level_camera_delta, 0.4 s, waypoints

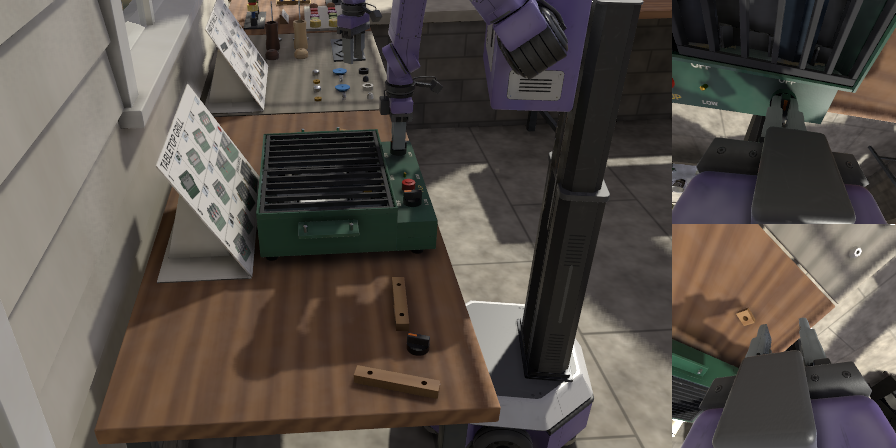R 38 617 1875, 0 100 0, 59 0 81, 42. L 135 691 1453, 0 100 0, -5 0 100, 11. Base. Camera 814, -1 53 84, 100 2 0

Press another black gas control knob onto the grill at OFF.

R500500500 L500507500500500500489 B500500500
